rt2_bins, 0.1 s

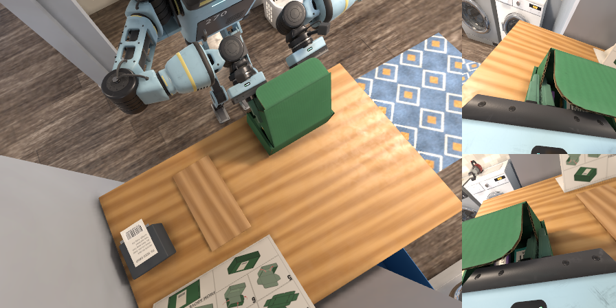R 573 -133 987, 89 -1 -46, -3 -100 -4, 2. L 570 82 987, 88 5 -47, 7 -100 4, 2. Base. Camera 788 -306 1581, -26 6 -96, 49 87 -8

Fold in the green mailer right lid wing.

0 128 128 128 128 128 128 255 128 128 128 128 128 128 255 128 128 128
